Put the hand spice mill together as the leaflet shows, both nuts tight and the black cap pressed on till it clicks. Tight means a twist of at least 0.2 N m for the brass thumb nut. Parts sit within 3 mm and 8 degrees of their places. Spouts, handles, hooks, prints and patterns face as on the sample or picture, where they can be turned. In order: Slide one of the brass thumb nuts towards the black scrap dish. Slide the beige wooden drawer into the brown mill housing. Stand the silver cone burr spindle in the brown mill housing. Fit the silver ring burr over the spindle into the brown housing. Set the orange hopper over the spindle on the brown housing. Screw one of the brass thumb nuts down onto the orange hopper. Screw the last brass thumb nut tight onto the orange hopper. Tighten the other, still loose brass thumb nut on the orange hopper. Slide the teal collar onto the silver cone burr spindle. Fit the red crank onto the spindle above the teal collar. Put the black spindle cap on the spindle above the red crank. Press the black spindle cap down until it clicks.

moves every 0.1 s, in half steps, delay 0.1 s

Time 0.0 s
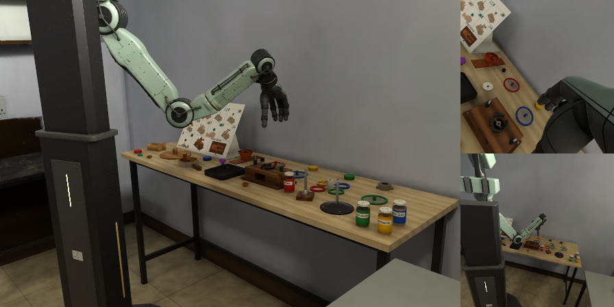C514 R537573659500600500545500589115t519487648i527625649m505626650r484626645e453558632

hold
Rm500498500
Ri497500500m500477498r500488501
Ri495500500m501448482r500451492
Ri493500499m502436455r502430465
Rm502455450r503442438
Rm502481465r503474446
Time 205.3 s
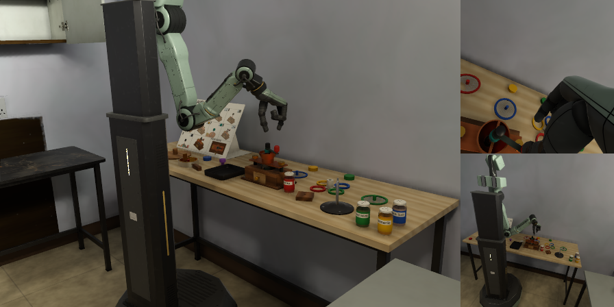C514 R540581669500600500592500539026t519525649i520587650m508552584r487548576e455574693

R505486484
hold
hold
hold
R504522498t500505500i500496500
R507544493t500507500i500495500
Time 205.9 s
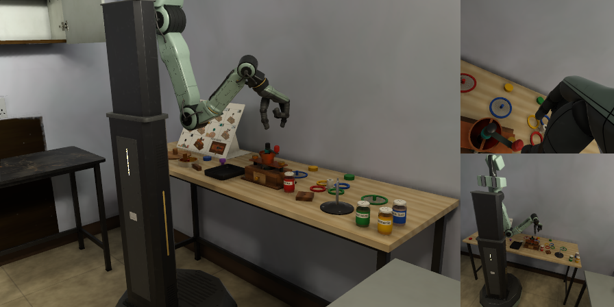C514 R541578666500600500592500539031t519521649i520591650m508552589r487549579e460572690

R506564490i500494500
R506574490t500504500i500494500
R503568495i500497500
R501552498t501506499i501493499m500500498r500500498
R500536500t500501500i500499500m499500501r500500501
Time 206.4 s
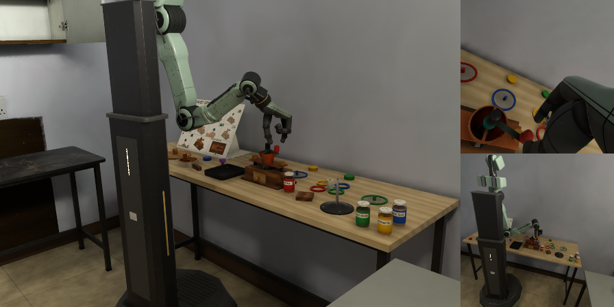C514 R543595664499600500592500540020t519529649i520583650m508552589r487549579e455574693

R500524500r500500501
R500512500
hold
hold
hold
Rt500503500i500496500
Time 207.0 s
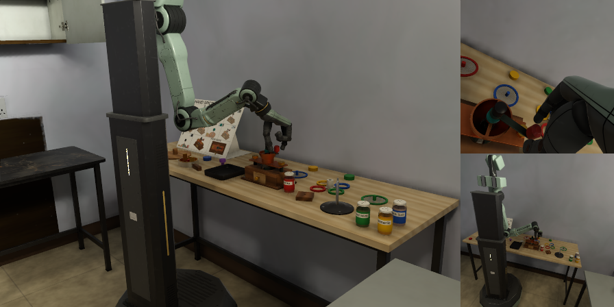C514 R543601664500600500592500539018t520530649i520582650m507552590r487549580e452575695

Rt500505500i501494500
hold
Rt500504500i501494500
Rt500504500i500494500
Ri500494500
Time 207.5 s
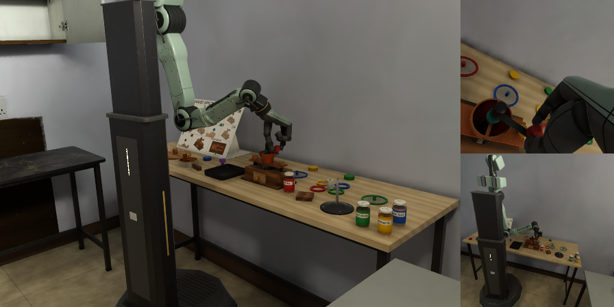C514 R543601664500600500592500539009t520535649i521575651m507552590r487549580e452575695

Rt500501499i500498499
Rt500505499i501495498m500500498r500500498
Rt500509498i501491497m501499496r500500496
hold
Rt500509498m500500496r500500496
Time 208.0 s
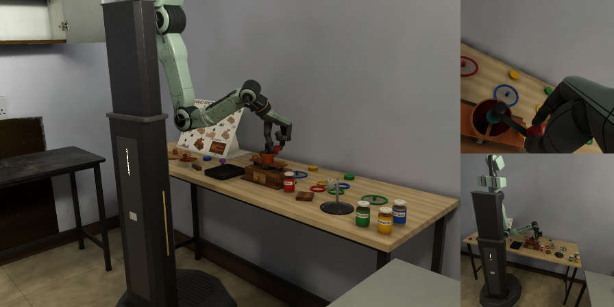C514 R543601664500600500592500539007t520536649i521573650m508552587r487549577e452575695

Rm500500496r500500497
Rm500500496r500500497
Rm500500496r500501497
hold
R502500501500496500500m500500496r500501497
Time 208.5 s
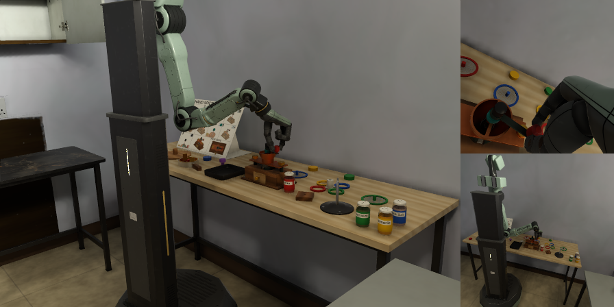C514 R543601664500600500592500539007t520537649i521573650m508552581r487549572e452575695

R507500504500488500500
R511500505500480500500m500500497r500501497
R515500507500476500500
R514500509500476500500m500501498r500501498
R512498507500478500500
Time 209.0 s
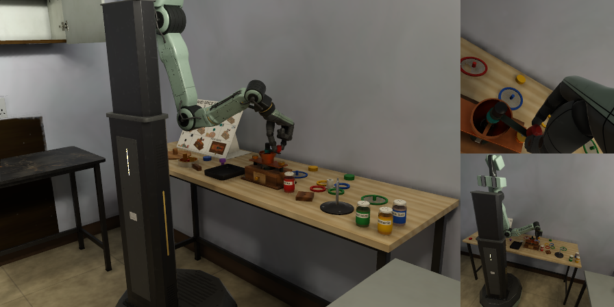C514 R545601666500600500585500553007t519537649i521573650m508552577r487551568e456574692

R509500508501482498500
R507500504501486498500
R503498502500492500500
R502500501
hold
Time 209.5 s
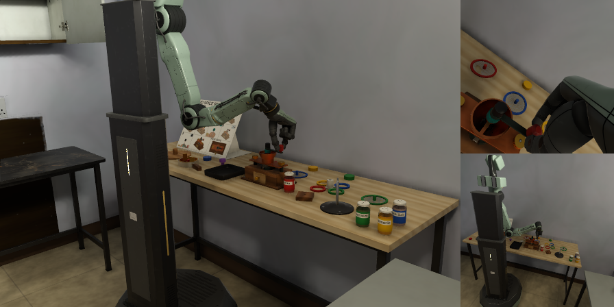C514 R547601667500600500577500564007t520537649i521573650m508553576r487551567e460572690

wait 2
Rt501505499i501496499
R500498500t499500500i500499500
Rt500499500i500501500
Rt500499500
Rt500499500i500501500
Rt500499500i500501500
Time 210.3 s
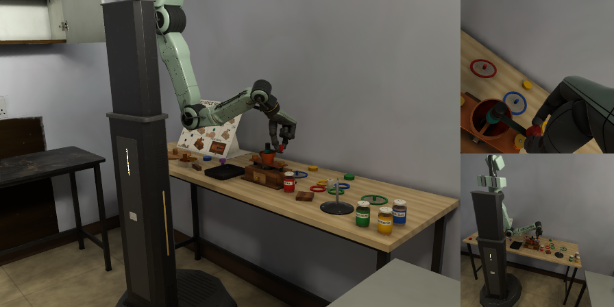C514 R547600667500600500577500564010t520535649i521575650m508553576r487551567e460572690

Rt500495500i499505500m500500501r500500501
Rt500492500i499509500m500498504r500498506
Rt500490500i499511500m500499508
Ri499509500m500499506r500499507
Rt500497500m500500508r500499507
Rm500501506
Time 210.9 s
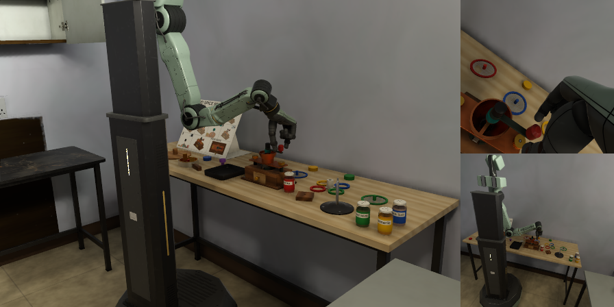C514 R547600667500600500577500564026t519524649i520587650m508552583r487549575e461572690

hold
Rr500500501
Rm500500501r500500501
hold
R500498500
hold
R500486500
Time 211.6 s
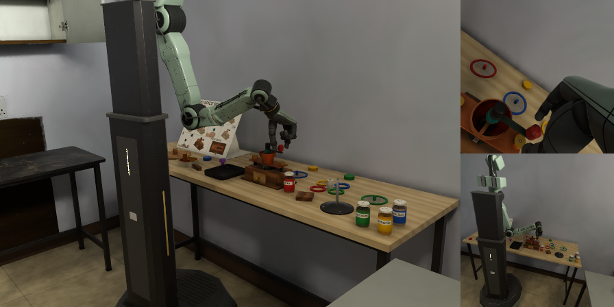C514 R547600667500600500577500564027t519524649i520588650m508552589r487548580e461572690

R500464500
R502442497
R508426491
R510428488
R510444488
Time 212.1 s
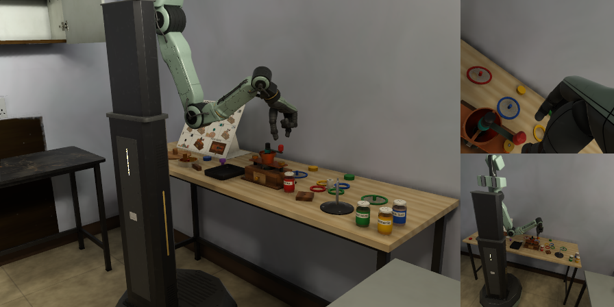C514 R548586666501600500577500564027t519524649i520588650m508552589r487548580e465570686

R508466491
R505486496
hold
R499500502
hold
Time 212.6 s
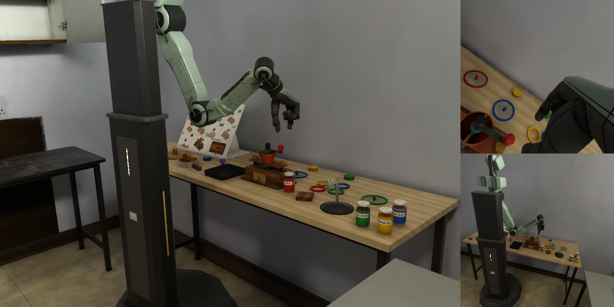C514 R550580664500600500577500564027t519524649i520588650m508552589r487548580e470568683

hold
hold
hold
hold
hold
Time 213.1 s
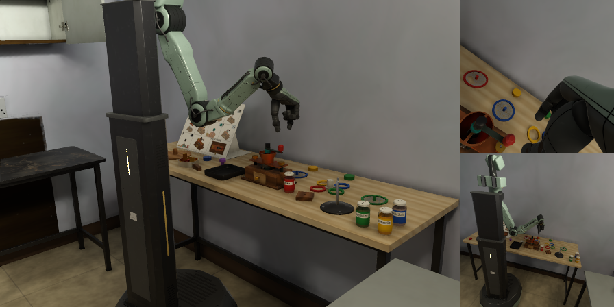C514 R550580664500600500577500564027t519524649i520588650m508552589r487548580e470568683

hold
hold
hold
hold
hold
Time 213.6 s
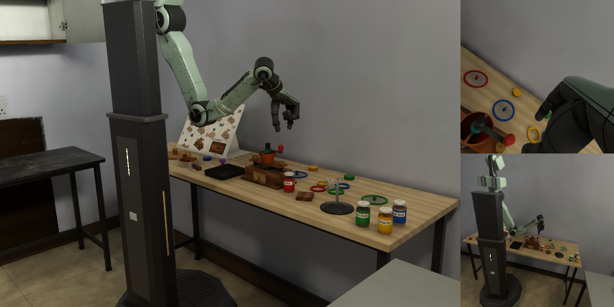C514 R550580664500600500577500564027t519524649i520588650m508552589r487548580e470568683

done
